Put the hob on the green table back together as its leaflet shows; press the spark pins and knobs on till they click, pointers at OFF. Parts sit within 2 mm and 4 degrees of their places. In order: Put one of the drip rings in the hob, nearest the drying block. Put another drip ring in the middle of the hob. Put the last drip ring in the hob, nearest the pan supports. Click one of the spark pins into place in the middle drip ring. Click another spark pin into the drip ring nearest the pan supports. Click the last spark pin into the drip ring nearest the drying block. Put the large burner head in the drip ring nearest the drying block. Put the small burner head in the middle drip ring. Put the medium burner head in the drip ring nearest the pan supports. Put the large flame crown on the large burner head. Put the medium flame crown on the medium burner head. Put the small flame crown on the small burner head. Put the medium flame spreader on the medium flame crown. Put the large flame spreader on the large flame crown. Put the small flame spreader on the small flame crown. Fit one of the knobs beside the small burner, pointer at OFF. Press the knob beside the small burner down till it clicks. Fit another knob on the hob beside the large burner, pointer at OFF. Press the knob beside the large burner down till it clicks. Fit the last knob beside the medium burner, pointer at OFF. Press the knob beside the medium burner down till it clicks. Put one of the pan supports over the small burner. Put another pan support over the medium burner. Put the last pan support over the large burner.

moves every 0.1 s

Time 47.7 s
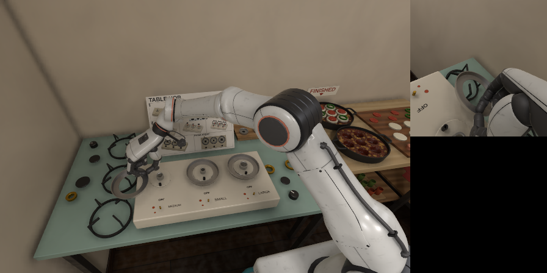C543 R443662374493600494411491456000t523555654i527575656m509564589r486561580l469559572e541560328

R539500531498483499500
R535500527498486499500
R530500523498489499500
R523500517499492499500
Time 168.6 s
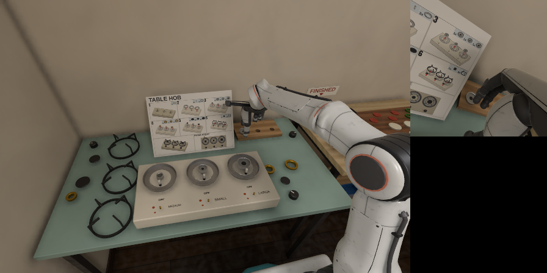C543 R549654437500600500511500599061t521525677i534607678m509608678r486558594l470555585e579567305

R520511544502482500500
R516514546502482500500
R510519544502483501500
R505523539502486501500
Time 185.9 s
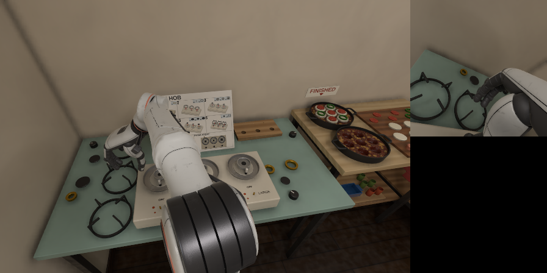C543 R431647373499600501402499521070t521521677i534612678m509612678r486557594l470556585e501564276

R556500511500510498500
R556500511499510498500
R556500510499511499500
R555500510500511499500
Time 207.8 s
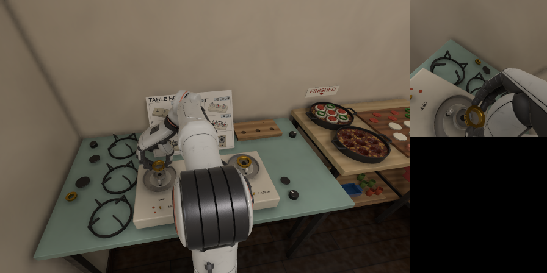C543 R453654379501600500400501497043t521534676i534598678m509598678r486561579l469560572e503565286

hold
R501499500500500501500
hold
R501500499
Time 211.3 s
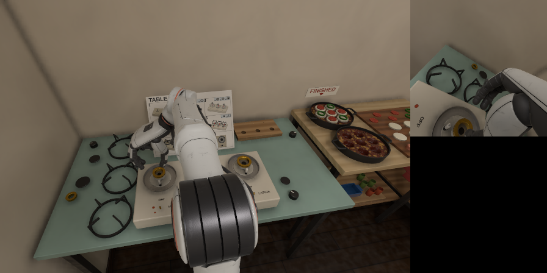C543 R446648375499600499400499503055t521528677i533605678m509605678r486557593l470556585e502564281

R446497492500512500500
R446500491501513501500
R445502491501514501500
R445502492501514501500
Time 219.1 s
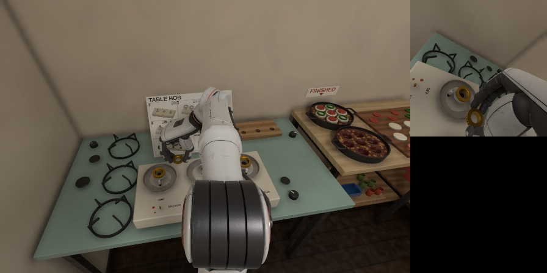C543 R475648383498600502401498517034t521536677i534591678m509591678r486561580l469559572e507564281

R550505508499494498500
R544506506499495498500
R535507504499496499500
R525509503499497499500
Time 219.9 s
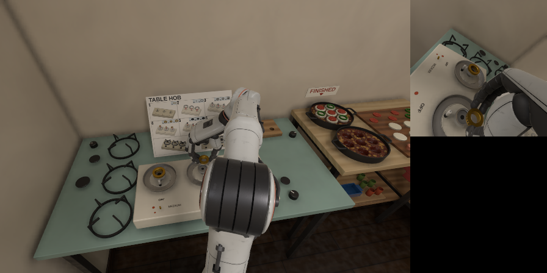C543 R498653387499600500400499507034t521536677i534591678m509591678r486561580l469559572e512567291

hold
R500500498
R499505494498500500500
R498509491497500501500
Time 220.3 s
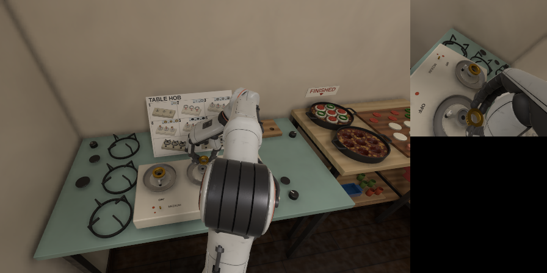C543 R498654386499600499400499507034t521536677i534591678m509591678r486561580l469559572e512567291

R498512491497500502500
R499511493
R499510497499500501500
R499507499
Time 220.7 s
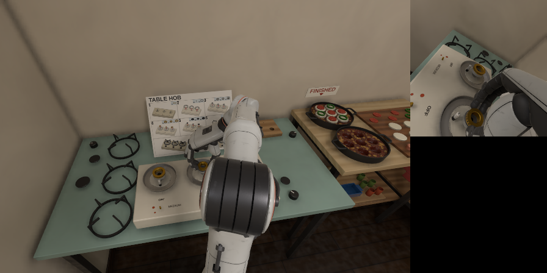C543 R497659384497600496400498507034t521536677i534591678m509591678r486561580l469559572e512567292

R500505499
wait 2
Rt501507499i499496499m500498499
R501499499t500499500i500499500m500499500
Ri500501500m500501500
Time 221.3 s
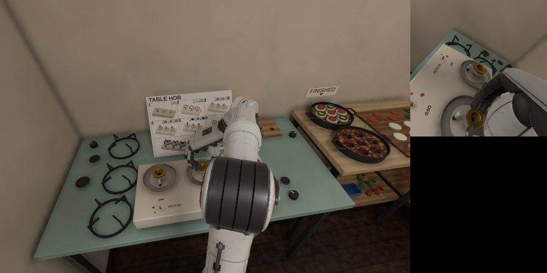C543 R497660383497600496400497507035t521535677i534591679m509592678r486561580l469559572e512567292

R500500499t500499500i500502500m500502500
Rt500499500i500503500m500503500
Rt500498500i500503500m500503500
Rt500493500i500510500m500509500r500497504l501498503
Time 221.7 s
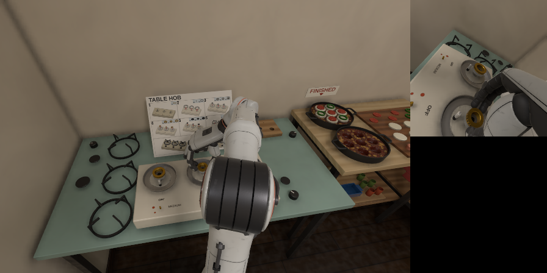C543 R497661383497600496400497507040t521533677i534595679m509595678r486561580l469559572e512567292

Rt500495500i500508500r500496505l501496505
Rt501499500r500498509l501498507
R500498499i499501499r500499507l500499505
R500494499r500500506
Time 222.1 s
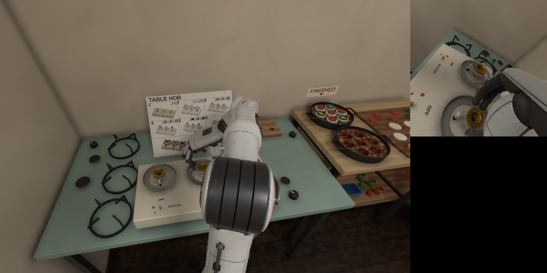C543 R497660383497600496400497507051t521530677i534602678m509603678r486558589l469556580e512567292

R500489499l501500502
R500484499501500499500r500500503l501500502
R499482499l501500502
R496487500502500499500l500500503
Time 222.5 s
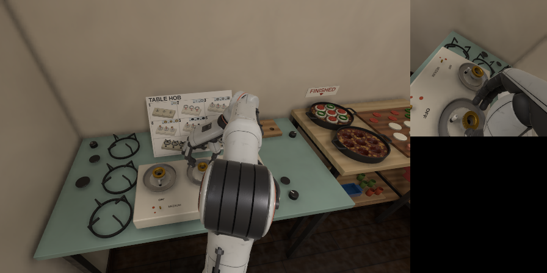C543 R497654383498600497400498507051t521530677i533603678m509603678r486557593l470556582e512567290

R494494501503500498500r500500501
R495498500
hold
hold
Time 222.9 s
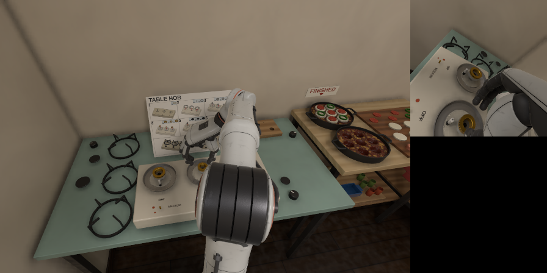C543 R495653384500600500400500507051t521530677i533603678m509603678r486557594l469556585e511566288

hold
Rt500495501i500507502m499494497
R500499499t499482502i496522503m498476482
Rt500466501i492535501m498466459
Rt500463498i491531498m501470440
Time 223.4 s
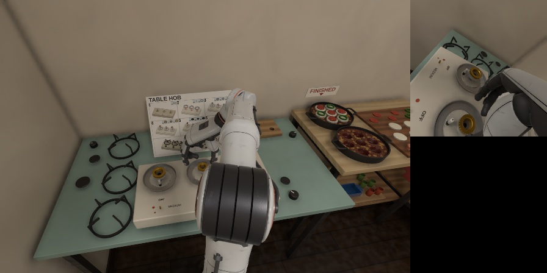C543 R495653384500600500400500507071t521510679i529628681m507576654r486557594l469556585e511566288

Rt501474496i493521495m501485457
Ri497509497m501496481
Ri498505498m501499492
Rm500501493
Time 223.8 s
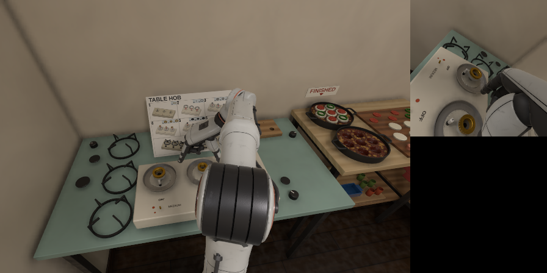C543 R495653384500600500400500507099t522484675i522648677m509561610r486557594l469556585e511566288

R500498499t500502501i499498501m500501495
R500492499t500508502i500492502
R498486500t500512501i500487501
R489484502501501500500t500513501i500490500
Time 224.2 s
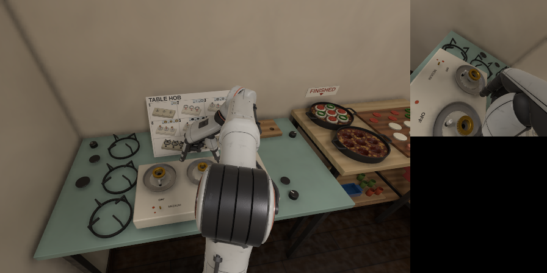C543 R494650384500600500400500507087t522491677i522637679m508562605r486557594l469556585e510566287

R476487505500503500500i500493499
R464491509500504500500i500492499
R456494511500504500500t499503498i499489500
R451497511501505500500t499508499i499488500
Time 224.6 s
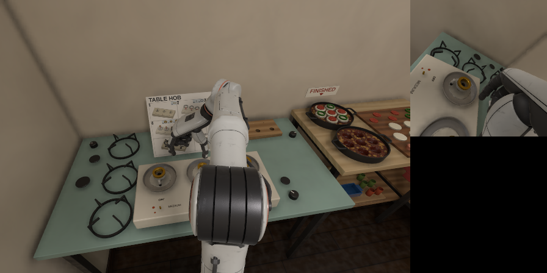C543 R480646388500600499401500512071t522501677i521625678m508562605r486557594l469556585e508566288

R450498512501505501500t500510499i500487499
R449499512501506501500t500512500i500488494
R450501512502506501500t500512500i501488484
R449501512502506502500t500511496i500495491
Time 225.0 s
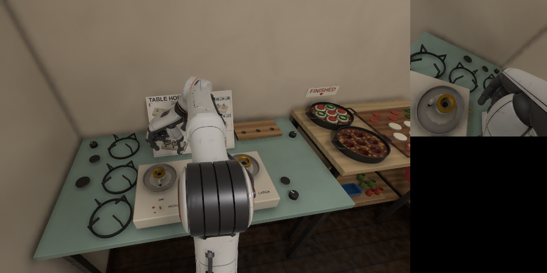C543 R458646393501600499402501521047t521516676i521606670m508562605r486557594l469556585e503567291

R449501513502507502500t500510489i501497491
R449502513502507501500t501510483i501498494
R449502512502506501500t501506495i500499501r500500499
R449503512502507502500t500502504i501495497m500500496r500500496l501500497
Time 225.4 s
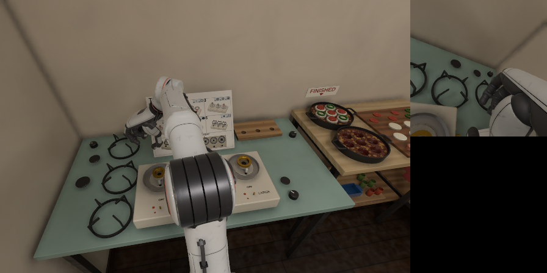C543 R436647399501600499405501530032t523529663i522603662m508562605r486557594l469556585e497569296

R450504512502507502500t499499500i500499497m501500500r499500500l501500500
R450504512502507502500t499500495i499502501m500500501r500500501
R450505513502507501500t500503494i500501502m500500499r500500499l500500499
R450506512502507501500t500504497i500497500m500500495r500500496l500500496
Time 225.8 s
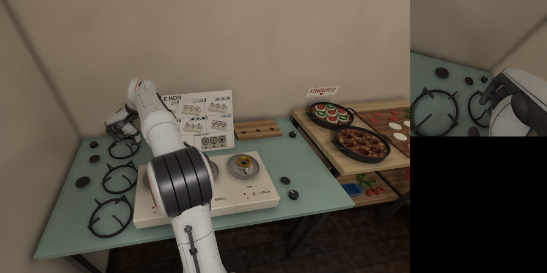C543 R414649405501600499408501540031t522530662i522603662m509562604r486557593l470556584e489573303

R450507512502507502500r500500496l501501496
R450509512502507502500m500500495r500500496l501501496
R451511513501506501500t501497497i500503499m500500505r500500505l500499504
R452514512501506501500t501498500i500502500m500500506r500500505
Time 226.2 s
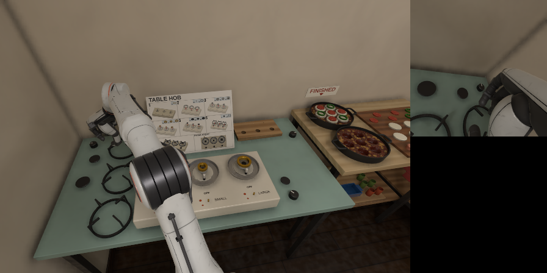C543 R392653410501600499413501549027t522532659i523600660m509562600r486557589l470556580e478582311

R453516512502506502500t501498498i500502499r500500503l500500502
R455520512502506502500t500499499i500501499r500500501l500500501
R457526511502506501500m500500501
R464533509502506501500
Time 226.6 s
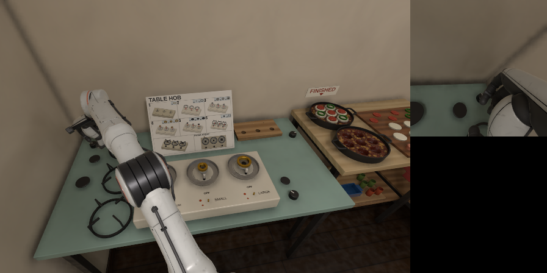C543 R372662415500600500417501556031t523530658i523603659m509562605r486557593l469555584e465595319

R472536507502505501500
R484535506501504502500l501500500
R491532503501503501500
R498524502501502501500
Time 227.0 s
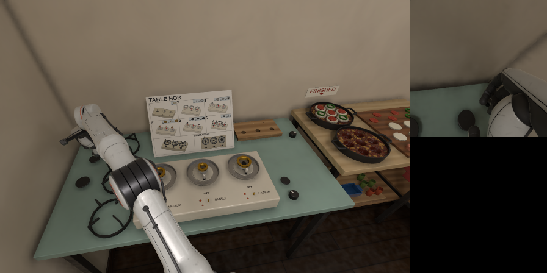C543 R363678417500600500421500561031t523530658i523603659m509562606r486557594l470555584e459604322

R500517500501501501500
R501508500501501501500
R501502500
R501499500
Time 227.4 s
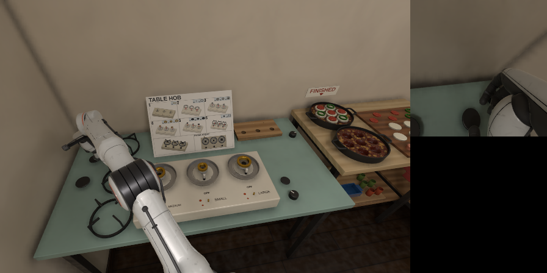C543 R362682418499600501422499562031t523530658i523603659m509562606r486557594l470555584e458604322

hold
R501500499
R501505500
R501511501
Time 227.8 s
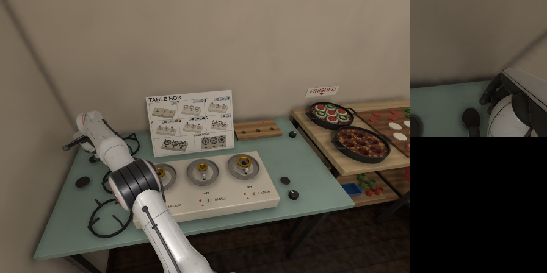C543 R362683418499600501422499562031t523530658i523603659m509562606r486557594l470555584e458604322

R501516501
R501515501
R501512500
R501508499
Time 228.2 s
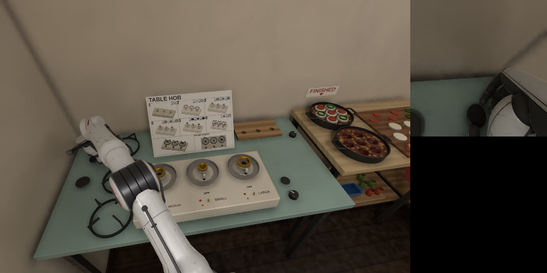C543 R362690418499600501422499562031t523530658i523603659m509562606r486557594l470555584e457607323

R501504499
hold
hold
Rt501505497i501495497
hold
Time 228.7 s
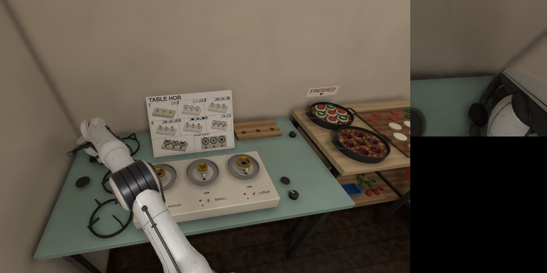C543 R362692418499600501422499562029t523531657i523601658m509562606r486557594l470555584e457607323

Rt501501499
Rt500502501i500498500m500500499r500500499l500500499
Rt500507499i501495499m500499495r500500496l500501497
Rt500511498i501491498l501501496
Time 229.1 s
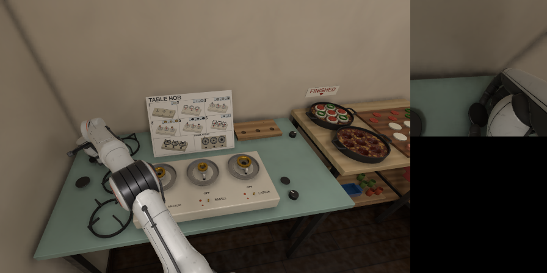C543 R362692418499600501422499562027t523533656i523600657m509562604r486557592l470556583e457607323

Rm500500495r500500496l501501496
Rt501510496i501490496m500500495r500500496l501501496
Ri502490496m500500496r500500496
Rm500500496r500501496l500501497
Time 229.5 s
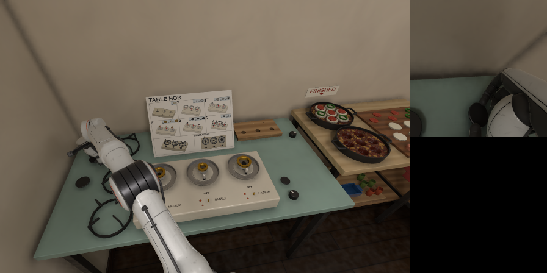C543 R362692418499600501422499562025t523534655i524599656m509561597r486557586l470557578e457607323

Rt501510496m500500496r500501496l500501497
Rm500500496r499501496l500501497
Rm500501496r499501497l500501497
hold
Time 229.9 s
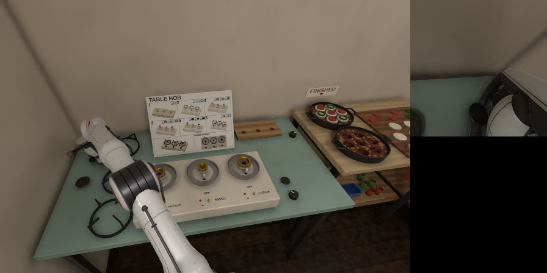C543 R362691418499600501422498562024t523535654i524598656m509562592r486558582l469558574e457607323

Rt501509498m500502498r500502498l500501498
hold
hold
R501494499m500500499r499502499
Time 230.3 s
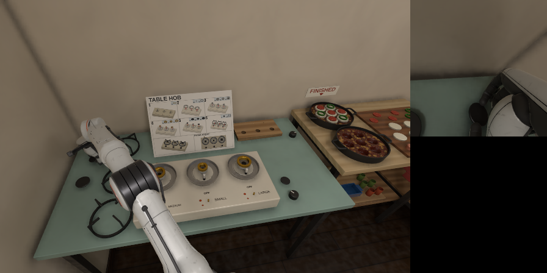C543 R362691418499600501422499562025t523535654i524598656m509564590r486560580l469559572e457607323

R502487499
R502477499500498500500
R504469498500497500500
R508461496499495500500
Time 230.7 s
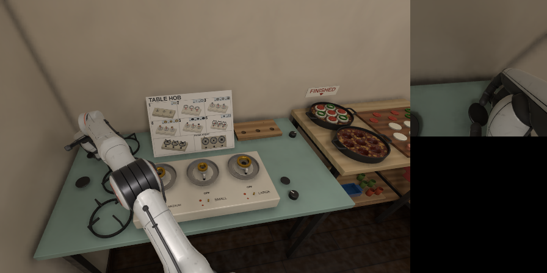C543 R363681418499600501420499560025t523535654i524598656m509564589r485561579l469560572e459604323

R514457494499494500500
R524458491499493501500
R532463486499491501500
R540469483498490500500
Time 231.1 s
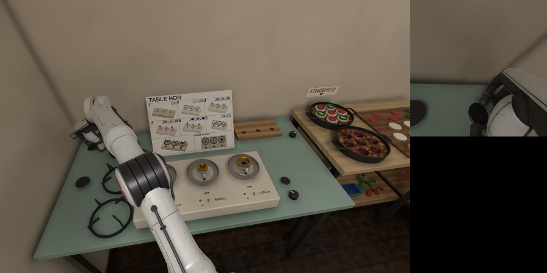C543 R374665414498600501413498550025t523535654i524598656m509564589r485561579l469560572e466594319

R544476481498490500500
R548483480498490500500
R548487479497490499500
R548491479497490499500
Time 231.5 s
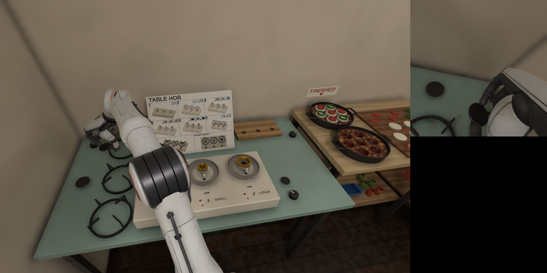C543 R393658405498600499407498536025t523535654i524598656m509564589r485561579l469560572e478581311

R549493479497490499500
R550494479497489499500
R550495479497489499500
R550497479497490499500
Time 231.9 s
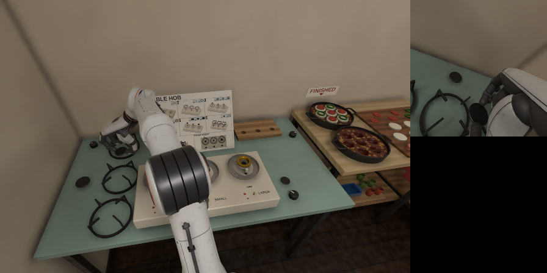C543 R414656396498600497402498522025t523535654i524598656m509564589r485561579l469560572e489574304

R550498479497490499500
R549498479497490499500
R549498479497491498500
R547499480497492498500
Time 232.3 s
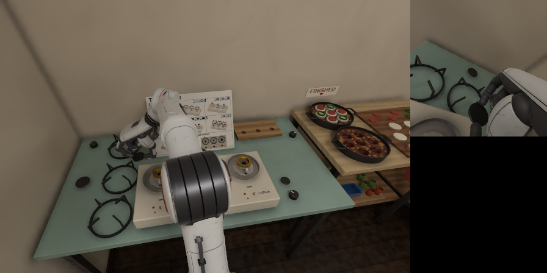C543 R435655387499600496400499508025t523535654i524598656m509564589r485561579l469560572e497569297

R545500481498492498500
R539500483498493499500
R533499485498495499500
R525500489498496498500
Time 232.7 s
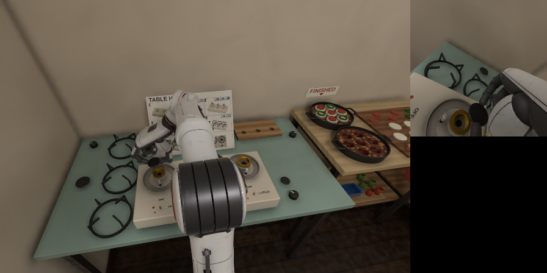C543 R451655381499600495400499499025t523535654i524598656m509564589r485561579l469560572e501567291

R517500492498497498500
R509501495
hold
hold
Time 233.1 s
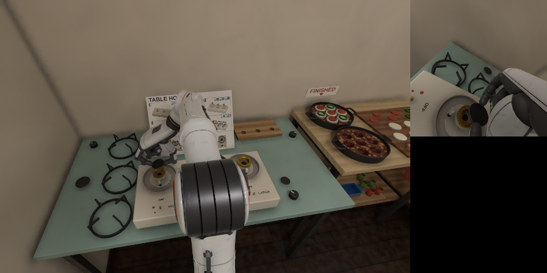C543 R454655379500600493400500497025t523535654i524598656m509564589r485561579l469560572e502567291

hold
R501502498500500502500
R501505495501500505500
R502507493501500507500
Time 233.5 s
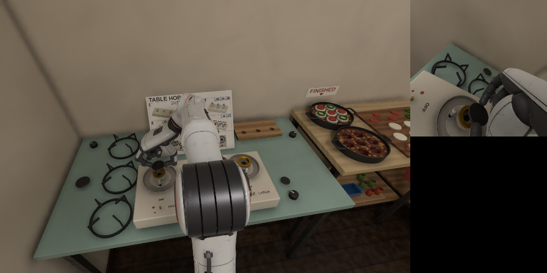C543 R454657378496600494400496497025t523535654i524598656m509564589r485561579l469560572e503567290

R502508493501500507500
R502508495501500505500
R501507496501501504500
R500507497
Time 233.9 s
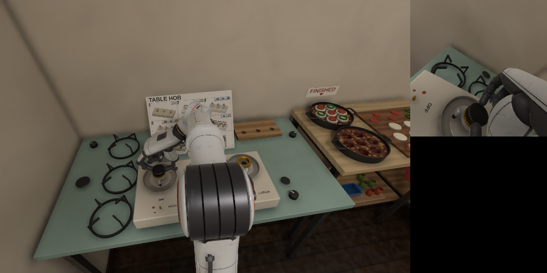C543 R454661377488599496401488498025t523535654i524598656m509564589r485561579l469560572e504566289

R500506498500500501500
R501504499
hold
Rt501508499i501490496
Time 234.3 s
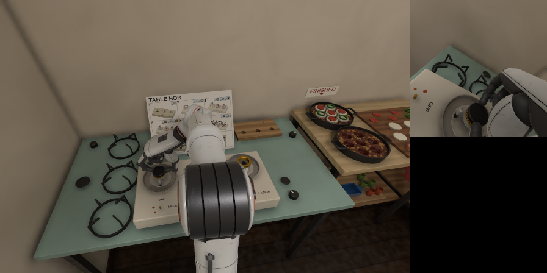C543 R454662376488599495401488498024t523536654i524599656m509564589r485561579l469560572e504566289

hold
hold
Rt501504499i501495498
Rt500500499i501500500
R501499499t500499500i500501500
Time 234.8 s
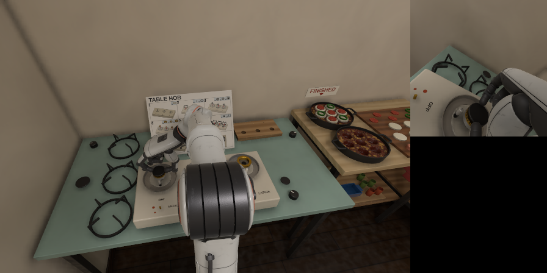C543 R454662376488599495401488498025t523535653i524599657m509564589r485561579l469560572e504566289

Rt500498500i500501500
Rt499497501i499502501
Rt499496504i499503503m500499505r500498503l501498503
Rm500499508r500499505l500498505
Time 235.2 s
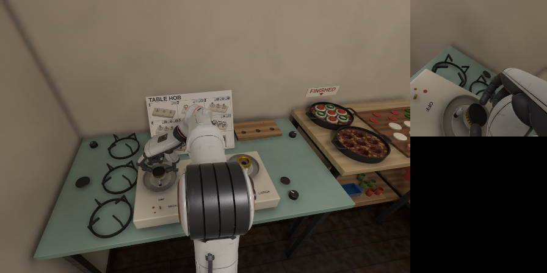C543 R454662376488599495401488498029t523532655i523602658m509563590r485560580l469559573e504566289

Rm500499508r501496507l501497508
R500498499m500500509r500498508l501498506
R500492499m500500508r500500505l500500504
R498484500501501500500r500501505l501500502
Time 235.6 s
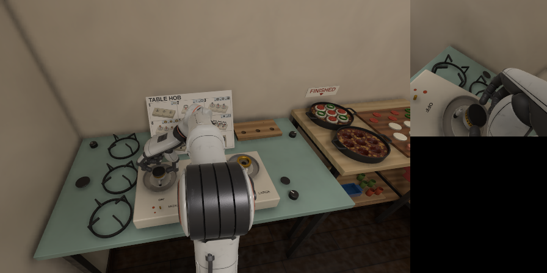C543 R454661376488599495401488498031t522531657i523603660m509562603r486557590l469556581e504566289

R487483500501504500500m500500503r500500503l501500502
R472486501500507499500r500500503l501500502
R459491502500510499500r500499502l500500502
R451495502501512499500
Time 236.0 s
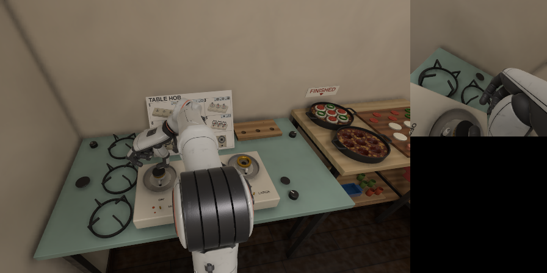C543 R443655377489599496401489508031t522531657i523603660m509562605r486557593l470556584e502565285

R446499502502514499500
R444500503502516499500
R444501503502517500500
R444503503502517500500
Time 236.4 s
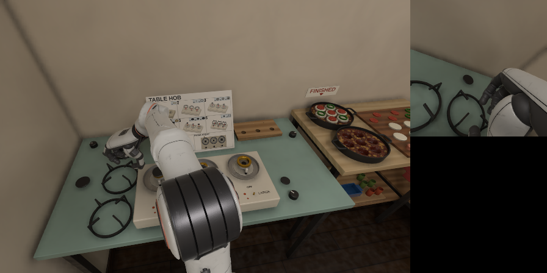C543 R419656379492600499405493530031t522531657i523603660m509562605r486557594l469556584e497565284

R446505503502517499500
R447505502502517499500
R449505502502517500500
R452506503502516500500
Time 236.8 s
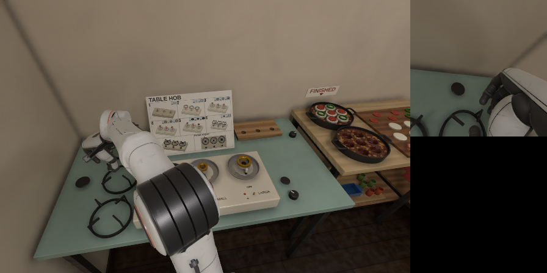C543 R396658381495600500415496553031t522531657i523603660m509562605r486557594l469556584e489567287

R454509503502514500500
R454512502502514500500
R454517502501514500500
R457523503501514499500
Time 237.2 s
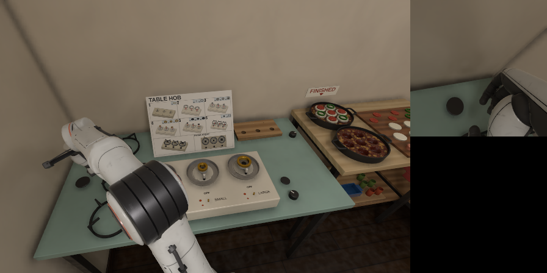C543 R376664382498600501428498570031t522531657i523603660m509562605r486557594l469556584e477572293

R463530503501513499500
R474532501501511500500
R485530501501508500500
R494524500501506500500
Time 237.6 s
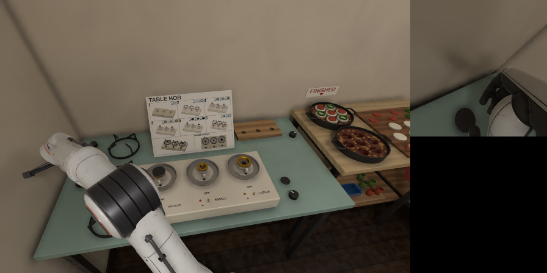C543 R364677383500600501441499581031t522531657i523603660m509562605r486557594l469556584e465580298

R499518499501504501500
R501508499
hold
R501499500
